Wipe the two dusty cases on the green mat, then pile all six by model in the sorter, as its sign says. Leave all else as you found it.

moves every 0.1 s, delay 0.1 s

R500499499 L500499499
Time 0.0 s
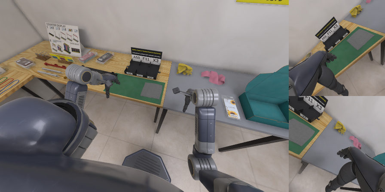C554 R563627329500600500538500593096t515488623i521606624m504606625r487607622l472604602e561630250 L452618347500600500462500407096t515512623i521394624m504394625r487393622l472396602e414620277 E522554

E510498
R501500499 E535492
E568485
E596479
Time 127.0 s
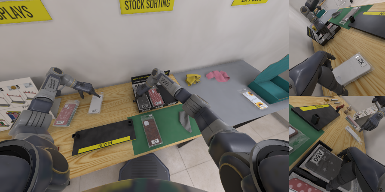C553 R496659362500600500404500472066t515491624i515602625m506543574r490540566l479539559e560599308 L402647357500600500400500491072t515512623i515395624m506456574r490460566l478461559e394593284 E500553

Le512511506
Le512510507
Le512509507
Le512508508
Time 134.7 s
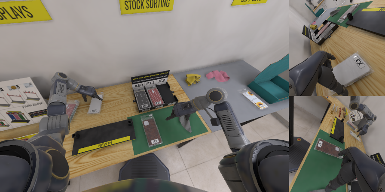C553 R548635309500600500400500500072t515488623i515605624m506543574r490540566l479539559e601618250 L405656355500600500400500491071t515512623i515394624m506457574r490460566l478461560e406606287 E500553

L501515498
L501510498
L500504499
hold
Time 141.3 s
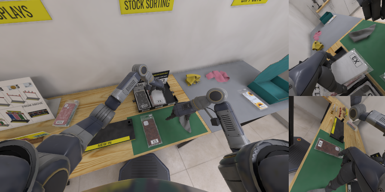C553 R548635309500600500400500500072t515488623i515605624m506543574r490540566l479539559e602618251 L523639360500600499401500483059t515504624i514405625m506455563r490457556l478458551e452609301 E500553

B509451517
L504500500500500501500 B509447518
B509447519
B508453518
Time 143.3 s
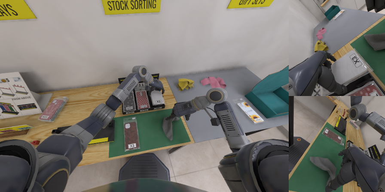C553 R547635309500600500400500500072t515488623i515605624m506543574r490540566l479539559e600618250 L522645363500600499401500483059t514504624i514405625m506455563r490457556l478458551e451608301 E500553

L498524505
L498523501501499500500
L499521499
L499516499
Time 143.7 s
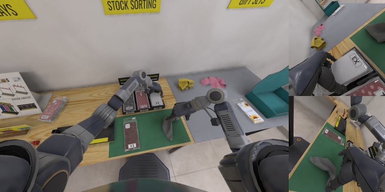C553 R547635309500600500400500500072t515488623i515605624m506543574r490540566l479539559e600618250 L521656366500600499401500483059t514504624i514405625m506455563r490457556l478458551e453609301 E500553

L499511499t501491501i501508501
L499506499t500497500i500503500
Lt500501500i500499500
Lt500502500i500498500
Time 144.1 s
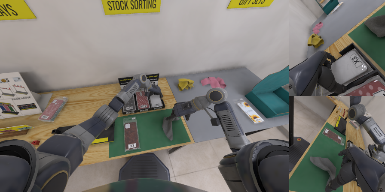C553 R547635309500600500400500500072t515488623i515605624m506543574r490540566l479539559e601618250 L521661366500600500402500483059t515504624i515404625m506455563r490457556l478458551e454610300 E500553

Lt500503500i500497500
Lt500504500i500496500
Lt500505500i500495500m500501505r500501502l500502504
Lt500503500m500502507r500502506l500501503
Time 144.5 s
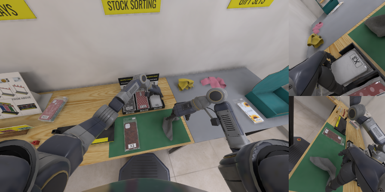C553 R547635309500600500400500500072t515488623i515605624m506543574r490540566l479539559e600618250 L521661366500600500402500482065t514508624i515400625m506455563r490457556l478458551e454610300 E500553

Lt501501500m500502508r500500505l501502505
Lt501500500m500500506r500500502l500500503
Lr500500502l500500503
Lm500499502l500500502
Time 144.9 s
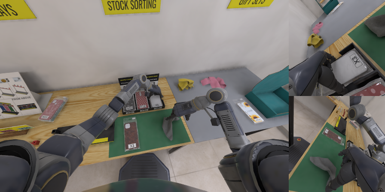C553 R547635309500600500400500500072t515488623i515605624m506543574r490540566l479539559e600618250 L521661366500600500402500483068t515510624i515397624m506457572r490458562l478460556e454610300 E500553

Lr500500502
Lm500500501r500500502l501500501
Ll501500501
Lr500500502
Lr500501501l500501501
R498500499 L499498499r500501501
R491501498 L499494499t500499500
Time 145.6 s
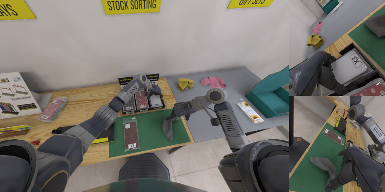C553 R547635309500600500400500500072t515488623i515605624m506543574r490540566l479539559e600618250 L521661366500600500402500482068t515510624i515397624m506456574r490459565l479461559e454610300 E500553

R481502496500499500500 L499487499t500503499i501497499
R467505494500497500500 L497476498
R456507492500496500500 L493466497
R448508491500496500500 L479460494
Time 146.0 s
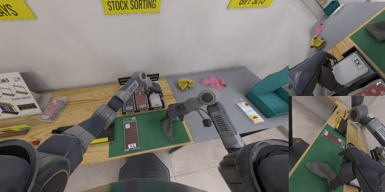C553 R537637307500600500400500497072t515488623i515605624m506543574r490540566l479539559e598619252 L521654366500600500402500482069t515510623i515394624m506456574r490460566l479461560e453609300 E500553

R444508491501496500500 L463460491
R442509490501496500500e483505526 L450472488500500499500e468509491
R443509490500496500500e482503528 L443483486
R444509491500496501500e478502530 L441490484
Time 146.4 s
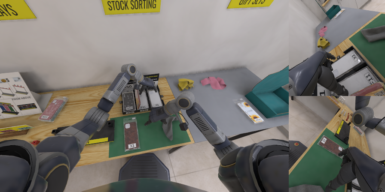C553 R513641303501600500400501491072t515488623i515605624m506543574r490540566l479539559e591622262 L504640362500600501402501482072t515512623i516394624m506456574r490460566l479461560e443612298 E500553

R444509491500496501500 L441492485
R447509491501496501500 L443494486
R452508492501497501500 L448494487
R464505494500498501500 L460495489
